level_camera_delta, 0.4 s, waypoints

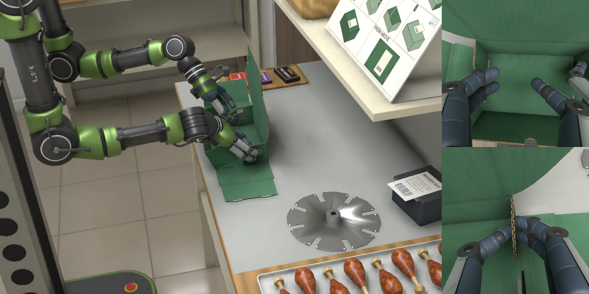R 22 953 1452, 71 70 9, 12 0 -99, 0, tips 0 -8 143, 12 6 146, -12 6 146. L -41 894 1583, 53 83 14, 11 10 -99, 44, tips 0 31 145, 12 -30 147, -12 -30 147. Base. Camera 996, -4 54 84, 100 7 0

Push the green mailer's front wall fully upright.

R500507500500500502501t500524486i500478488m500479488 L496495499500500498501t500501500i500499500m500499500 B500500500
